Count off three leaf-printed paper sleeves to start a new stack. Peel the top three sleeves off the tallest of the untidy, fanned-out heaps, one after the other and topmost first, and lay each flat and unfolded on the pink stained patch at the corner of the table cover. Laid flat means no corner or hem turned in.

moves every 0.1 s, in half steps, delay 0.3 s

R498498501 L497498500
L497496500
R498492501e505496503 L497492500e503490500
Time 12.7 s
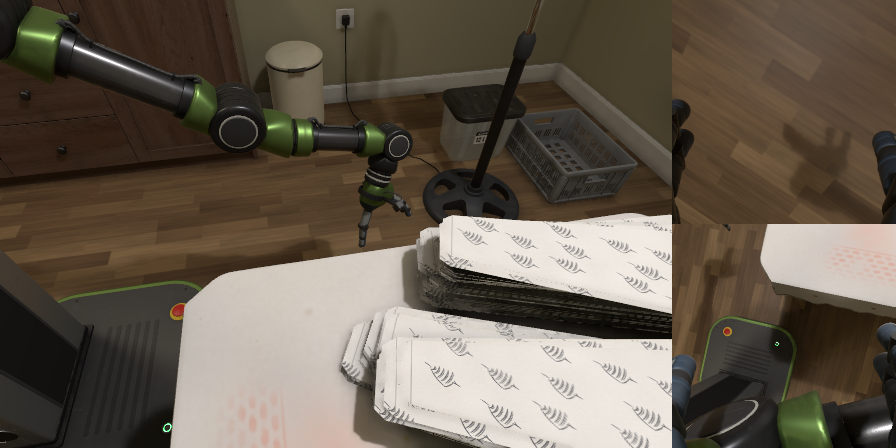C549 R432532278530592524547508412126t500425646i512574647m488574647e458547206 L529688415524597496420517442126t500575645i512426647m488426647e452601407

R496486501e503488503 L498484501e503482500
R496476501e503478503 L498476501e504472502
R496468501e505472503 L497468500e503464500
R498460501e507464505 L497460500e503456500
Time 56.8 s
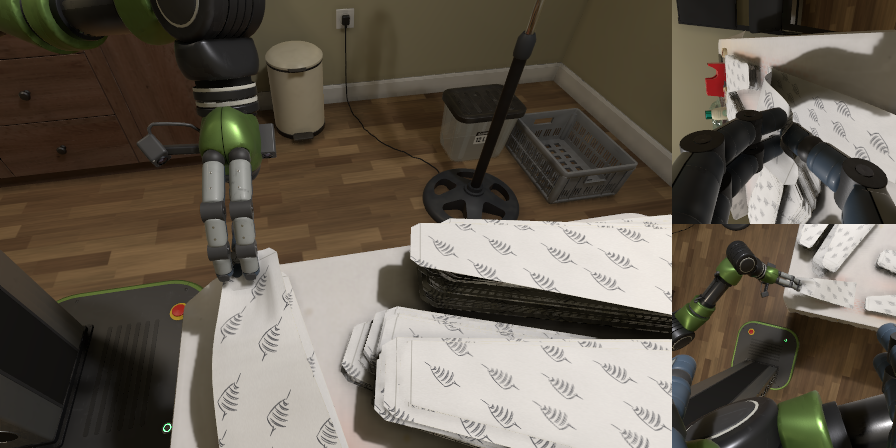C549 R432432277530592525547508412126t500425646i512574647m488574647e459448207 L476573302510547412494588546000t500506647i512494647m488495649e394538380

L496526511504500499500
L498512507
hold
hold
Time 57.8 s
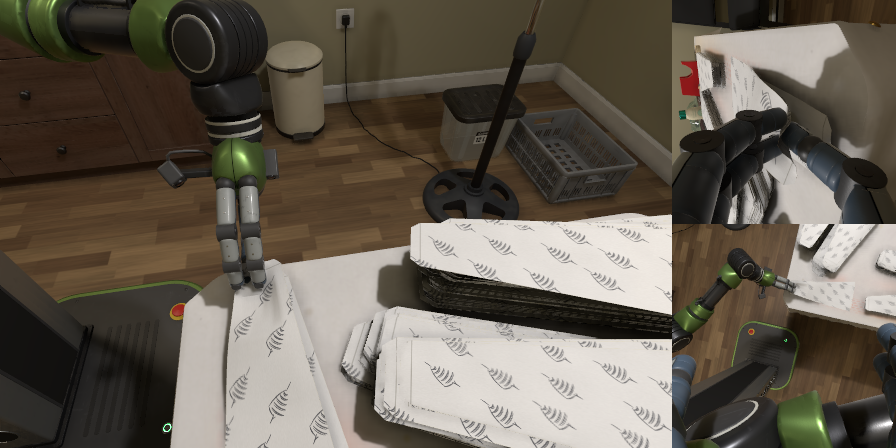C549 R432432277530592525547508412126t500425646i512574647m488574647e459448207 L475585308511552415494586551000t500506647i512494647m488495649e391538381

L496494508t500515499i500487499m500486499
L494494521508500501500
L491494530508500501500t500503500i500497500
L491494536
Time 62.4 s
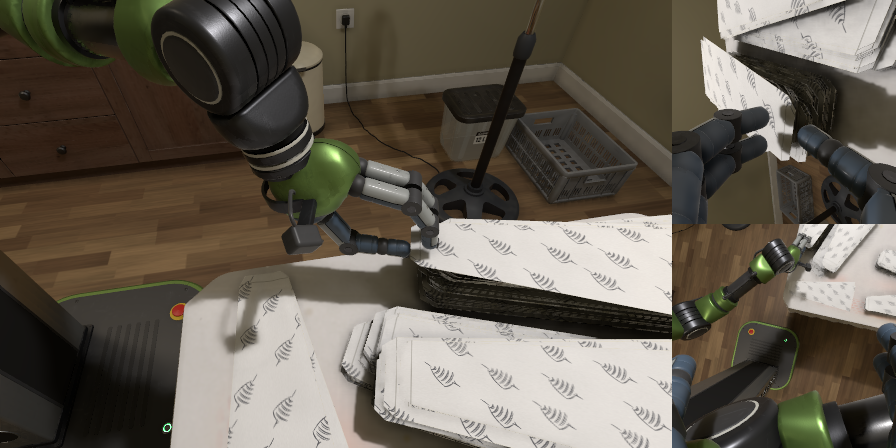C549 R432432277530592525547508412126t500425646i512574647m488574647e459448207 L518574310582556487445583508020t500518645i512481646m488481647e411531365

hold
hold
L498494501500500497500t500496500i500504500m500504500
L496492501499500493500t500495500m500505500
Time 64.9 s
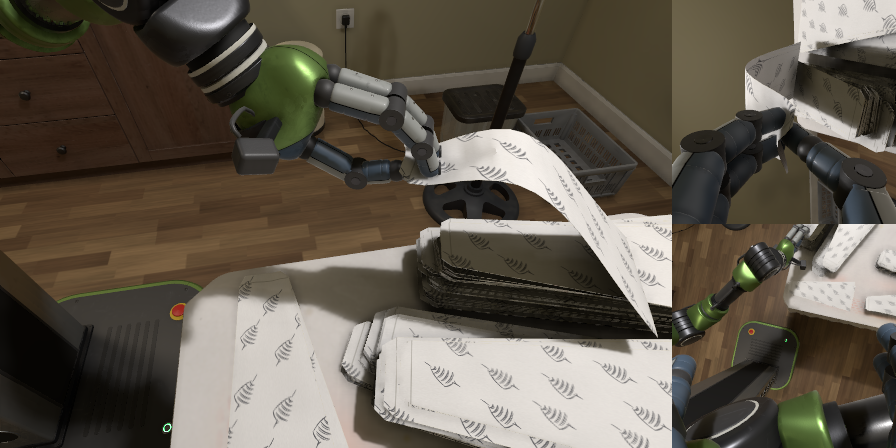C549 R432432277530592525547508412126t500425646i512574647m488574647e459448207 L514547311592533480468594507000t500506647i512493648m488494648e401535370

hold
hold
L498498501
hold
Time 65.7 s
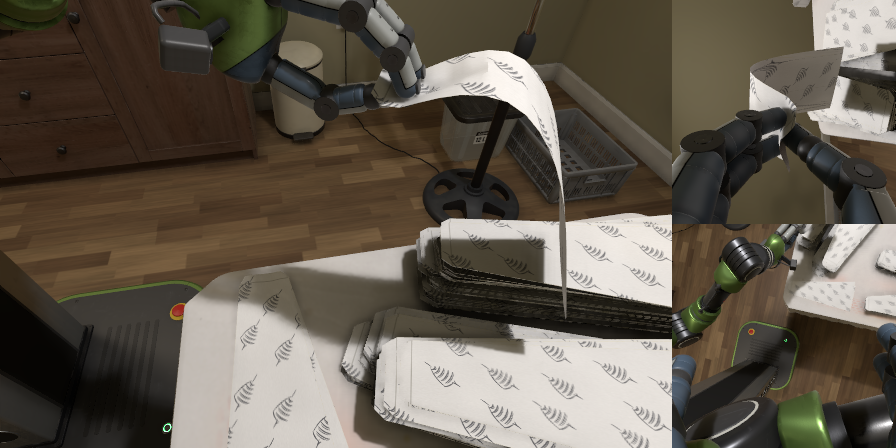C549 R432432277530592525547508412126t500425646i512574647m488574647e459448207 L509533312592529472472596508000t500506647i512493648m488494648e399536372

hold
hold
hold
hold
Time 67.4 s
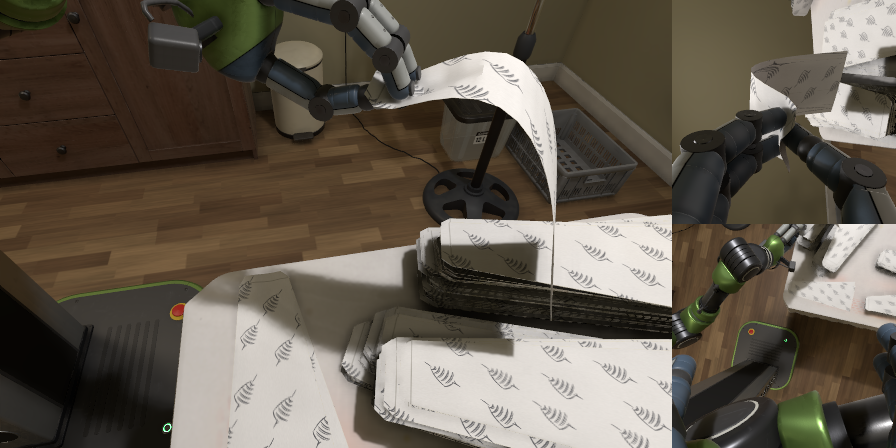C549 R432432277530592525547508412126t500425646i512574647m488574647e459448207 L507533310590529467473596509000t500506647i512493648m488494648e398536373

L453498471496546495500
L453502471497546497500
L457508473499546498500
L460512473503546500500
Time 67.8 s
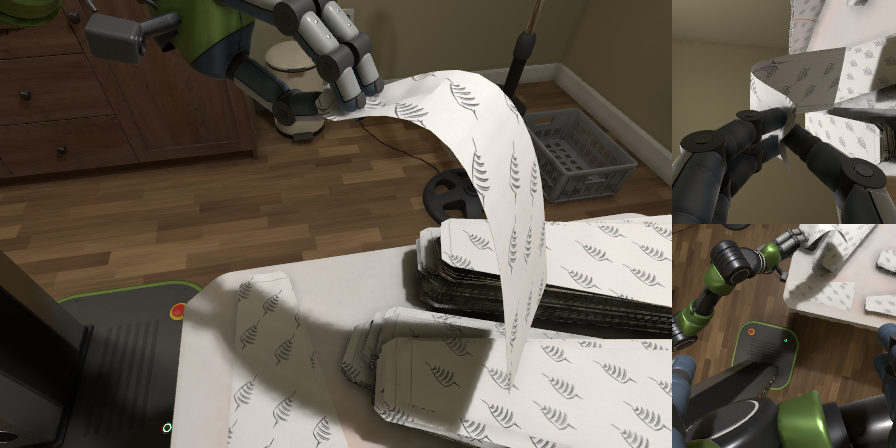C549 R432432277530592525547508412126t500425646i512574647m488574647e459448207 L500532305580526446479597514000t500506647i512493648m488494648e394537376

L464518475504546502500
L464520475505546503500
L467524475505546503500
L468526477505544503500
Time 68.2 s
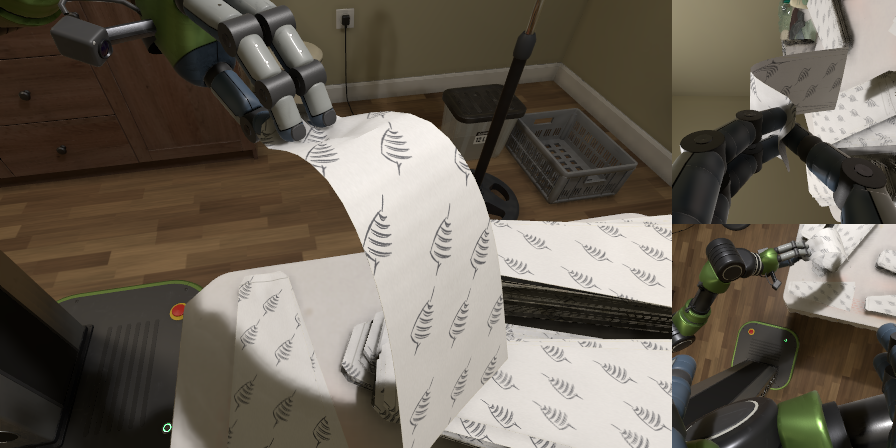C549 R432432277530592525547508412126t500425646i512574647m488574647e459448207 L492534300563526427484597520000t500506647i512493648m488494648e393538378

L471538480507542505500
L470550483508540504500
L472574494512534505500
L475594507517526505500
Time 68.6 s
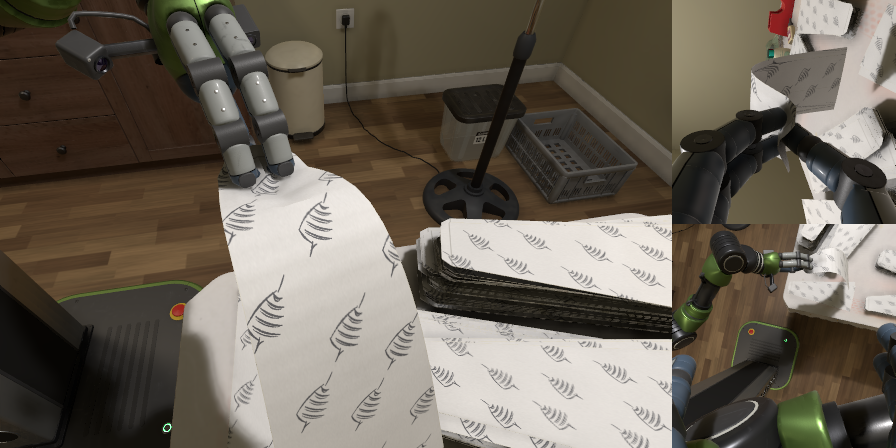C549 R432432277530592525547508412126t500425646i512574647m488574647e459448207 L486538295541529414488596527000t500506647i512493648m488494648e395537378

L481604524517516505500
L484602537517508505500
L486594543515502503500
L487586544515500503500
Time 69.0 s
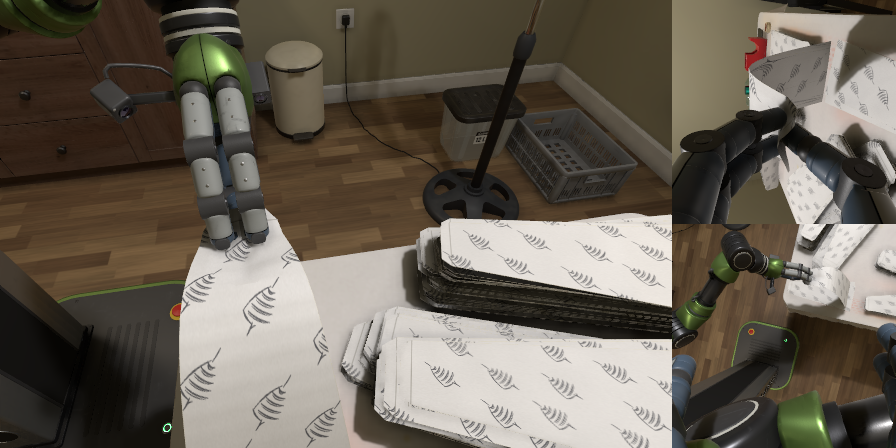C549 R432432277530592525547508412126t500425646i512574647m488574647e459448207 L482552294523537410491593536000t500506647i512493648m488494648e397537377

L489578543513500503500
L490572542510500502500
L491566536508500501500
L491562533508500501500
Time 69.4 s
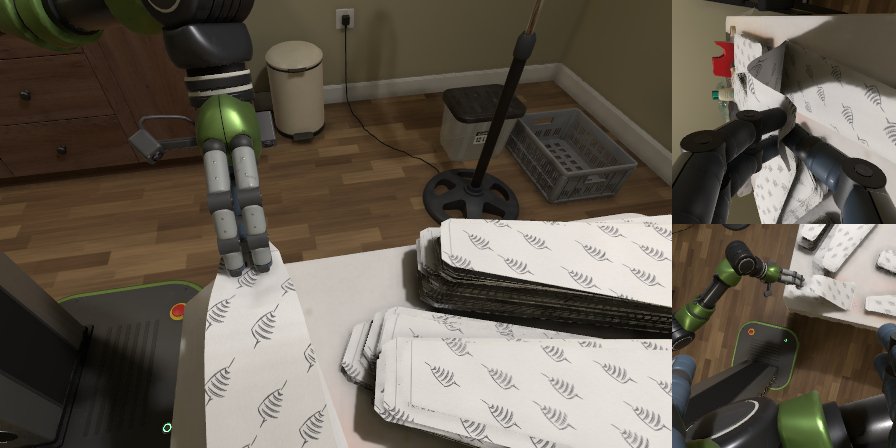C549 R432432278530592525547508412126t500425646i512574647m488574647e459448207 L480568301520545413490589544000t500506647i512493648m488494648e394538380

L495552525
L495542519506498501500
L496526511
hold
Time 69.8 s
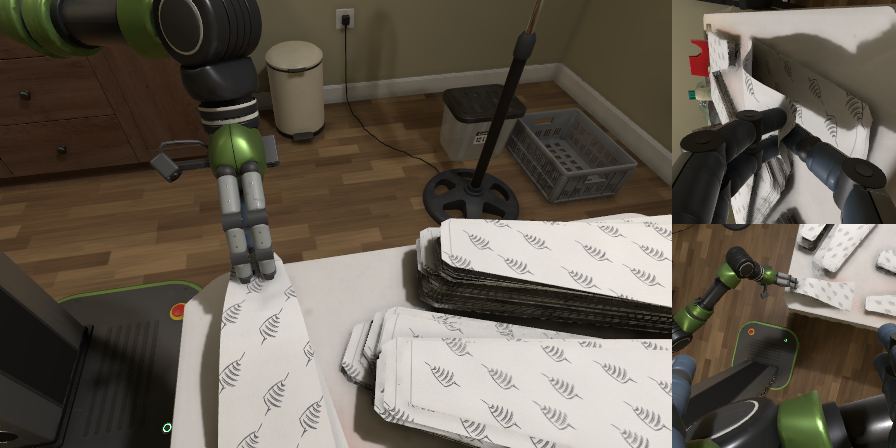C549 R432432277530592525547508412126t500425646i512574647m488574647e459448207 L478580307519550415489587548000t500506647i512493648m488494648e391538381

hold
hold
hold
L497496500503500500500t500496498i500502499m500504498
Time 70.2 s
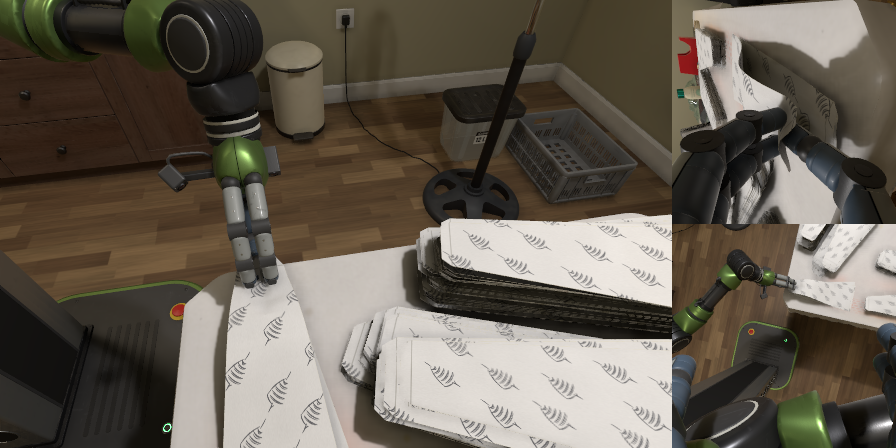C549 R432432277530592525547508412126t500425646i512574647m488574647e459448207 L478584308520551416489586550000t500506647i512493648m488494648e390538382

L499494498507500502500t500505499i500494500m500495499
L499494498510500502500t500516498i500486499m500485498
L500494500510500502500t500518498i500483499m500484498
L498494510510500502500t500515499m500486499
L494492521507500502500i500493500m500492500
L493494532507500502500
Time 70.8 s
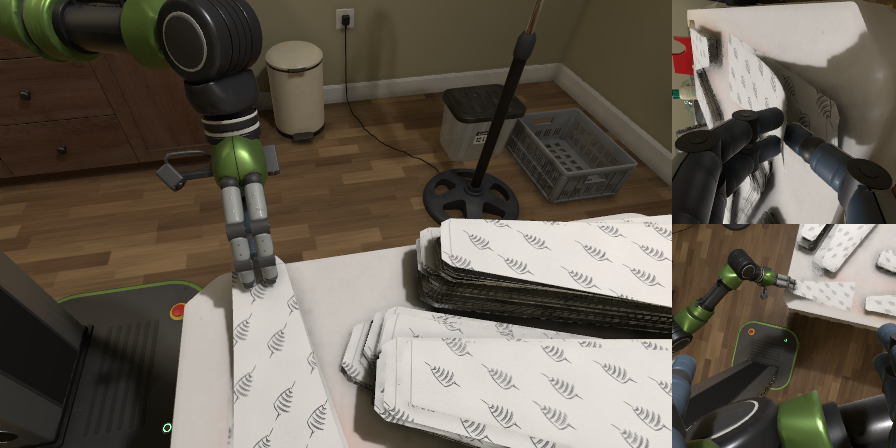C549 R432432277530592525547508412126t500425646i512574647m488574647e459448207 L478584308519554418488584553003t500510646i512489647m488490647e391538381

L491494536506500501500
L493496526
hold
hold
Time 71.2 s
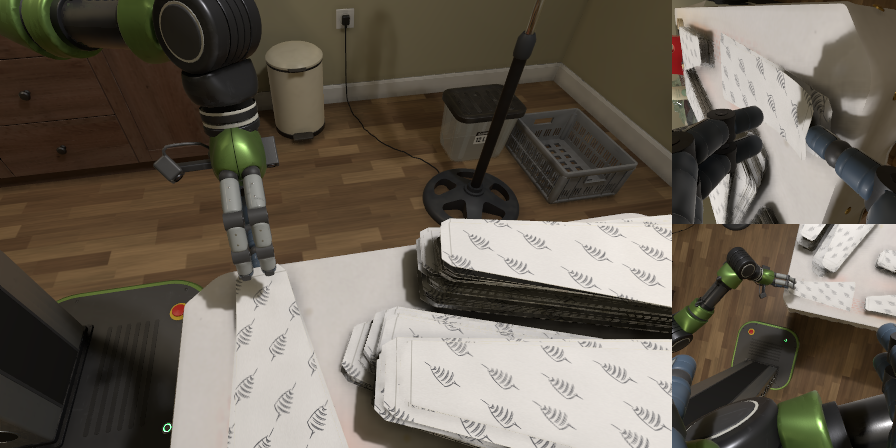C549 R432432277530592525547508412126t500425646i512574647m488574647e459448207 L478583311519558421487581557031t500525645i512477647m488477646e391538381

hold
L497482497497500500500
L498466488494500499500
L502470470500500500500
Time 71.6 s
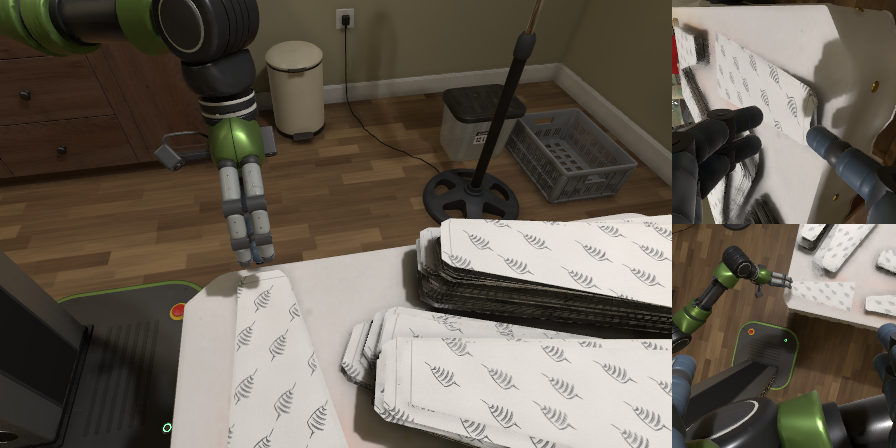C549 R432432277530592525547508412126t500425646i512574647m488574647e459448207 L477583314518560422487580558031t500525645i512477647m488477647e390538382

L506488457508502501500
L505508459513502503500
L506516472513500503500
L501518486510500502500
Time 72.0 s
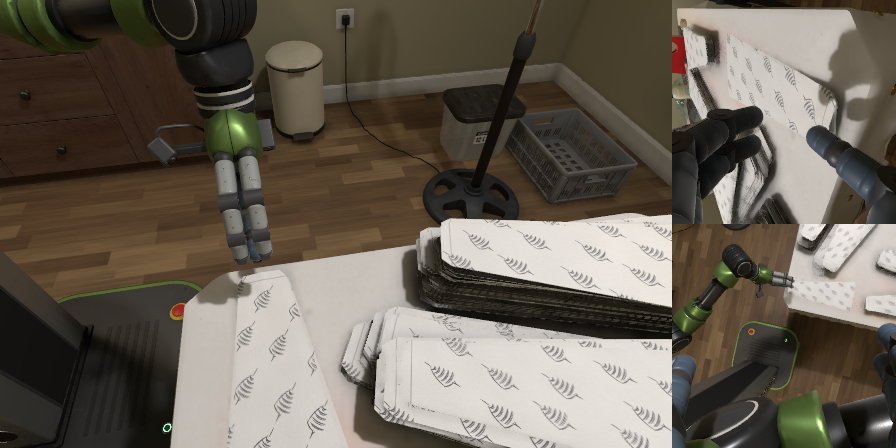C549 R432432278530592525547508412126t500425646i512574647m488574647e459448207 L477579311519559421487581558031t500525645i512477647m488476647e390538382

L501516494510500502500
L499518498507500502500
L498518501507500502500
L498512501506500501500
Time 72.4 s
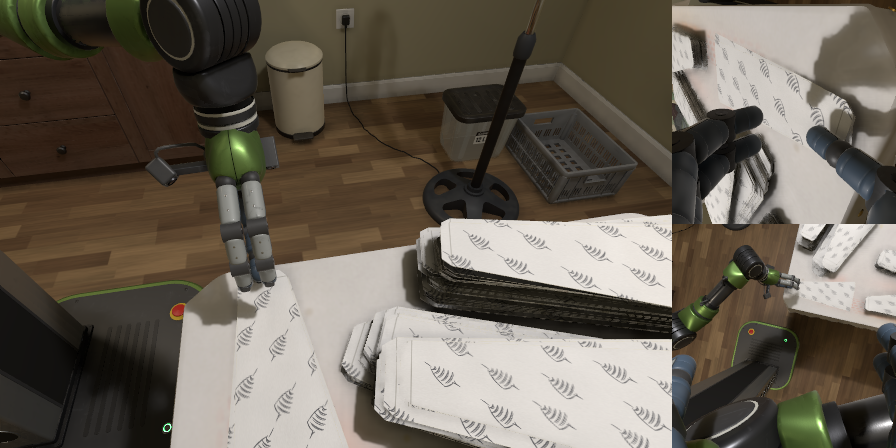C549 R432432277530592525547508412126t500425646i512574647m488574647e459448207 L478582306517565426486576563031t500525645i512477647m488476647e395537378

hold
hold
hold
L496484508493500498500t500504500i500495500m500495500
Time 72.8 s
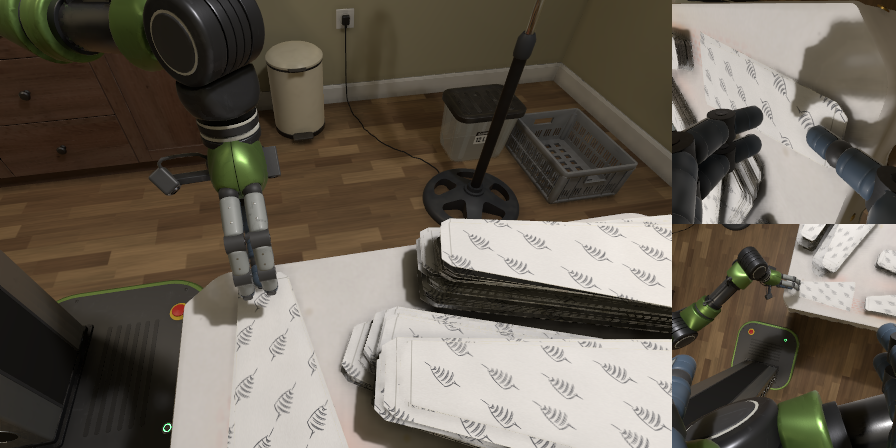C549 R432432277530592525547508412126t500425646i512574647m488574647e459448207 L478585306516568428485573566031t500525645i512477647m488476647e396537377

L495468517485498497500t500513500i500487500m500487500
L494452531476496493500t500513500i500486500m500487500
L493446545472490492500i500490500m500490500
L492448556474480490500
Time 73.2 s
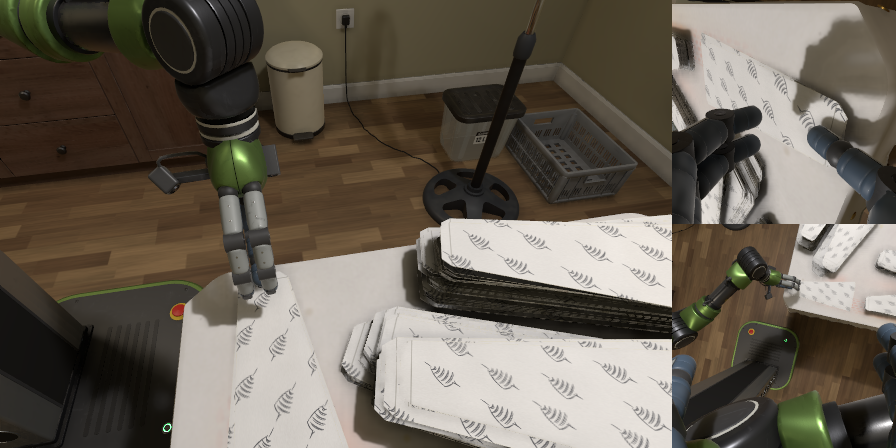C549 R432432277530592525547508412126t500425646i512574647m488574647e459448207 L478584306517567427485574565036t500527645i512474647m488474647e396537377

L492454566477470491500
L493458573480464491500
L494458575480460491500
L494460575482460491500
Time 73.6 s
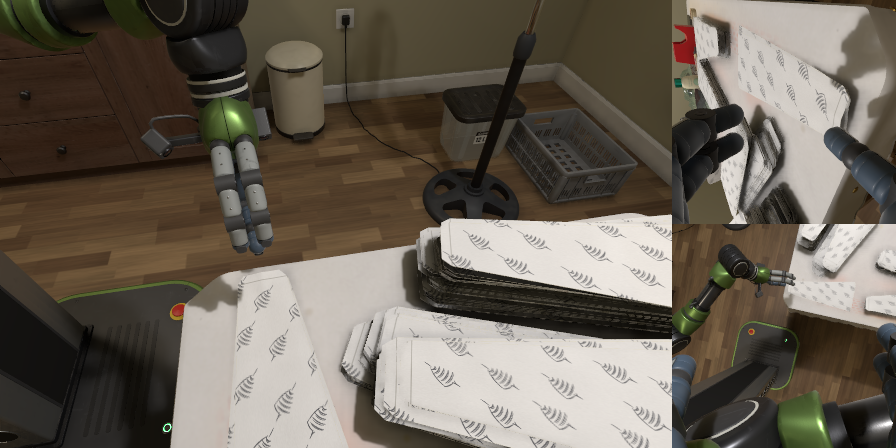C549 R432432278530592525547508412126t500425646i512574647m488574647e459448207 L478575314526554420484584552058t500538645i512463647m488463647e389539383

L495462569482464491500
L496470558485470491500
L496478542488478495500
L497486525
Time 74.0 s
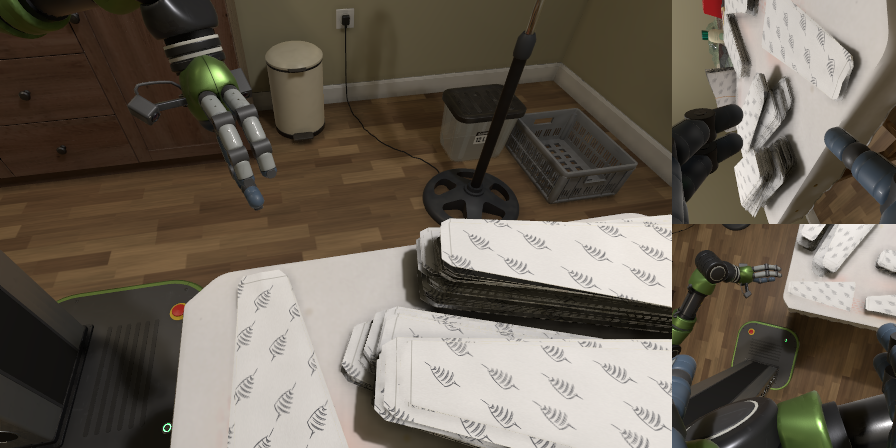C549 R432432277530592525547508412126t500425646i512574647m488574647e459448207 L477568326546544423478590538059t500539645i512463647m488462647e375539388

L497494513496494498500
hold
hold
hold
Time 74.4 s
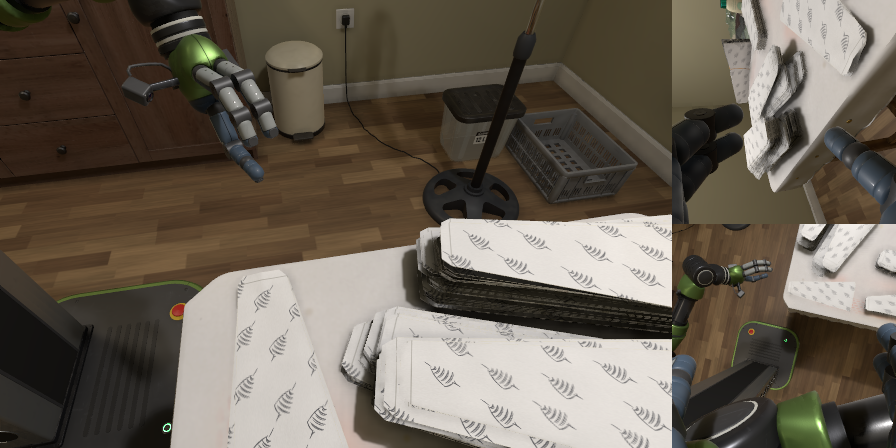C549 R432432277530592525547508412126t500425646i512574647m488574647e459448207 L477564333556538426477593530059t500539645i512463647m488462647e367538390

hold
hold
L498498501
hold
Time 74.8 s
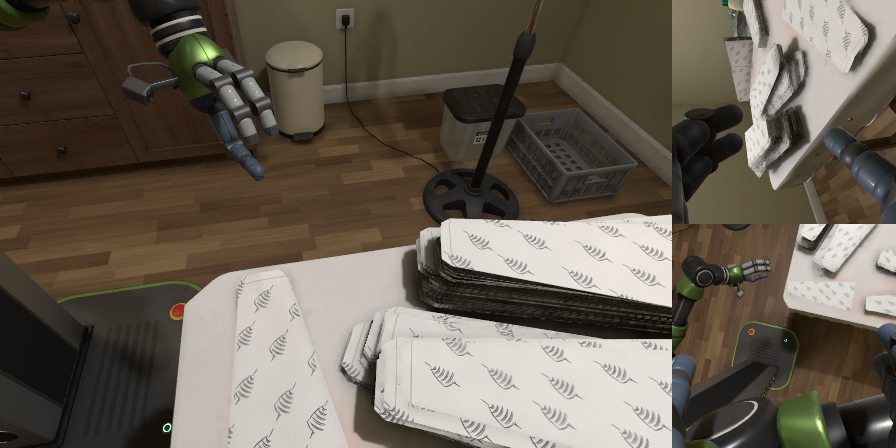C549 R432432277530592525547508412126t500425646i512574647m488574647e459448207 L477564334557537427477593529059t500539645i512463647m488462647e366538390

hold
hold
hold
hold
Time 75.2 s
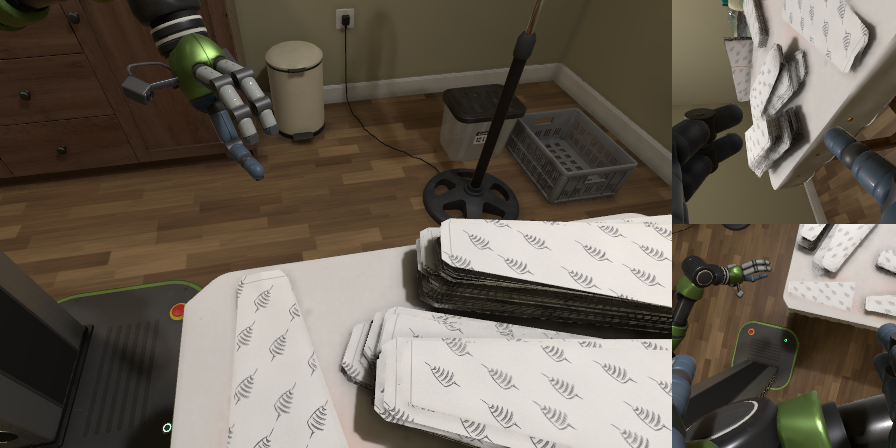C549 R432432277530592525547508412126t500425646i512574647m488574647e459448207 L477564333557537427477593529059t500539645i512463647m488462647e366538390

done
